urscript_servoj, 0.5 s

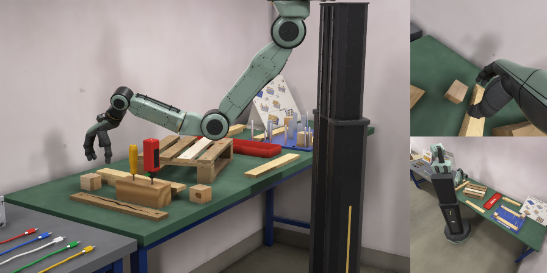R joints 13 32 80 -22 -82 34, 733 -208 963, -2 0 -100, 65 -76 -1, 70, tips 20 11 149, 31 101 150, 8 101 150, -13 48 80. Torso joints 714. Base. Camera 673 1958 1496, -15 -97 -21, -99 16 0
servoj([0.2207, 0.5506, 1.4034, -0.3799, -1.4377, 0.5904])
rq_move(100)
set_thumb([0.020, 0.011, 0.149])
set_index([0.031, 0.101, 0.150])
set_middle([0.008, 0.101, 0.150])
set_ring([-0.013, 0.048, 0.080])
set_torso([0.714])
set_base([0.000, 0.000, 0.0000])

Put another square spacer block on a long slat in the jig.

servoj([0.1984, 0.5948, 1.3148, -0.3674, -1.3770, 0.5935])
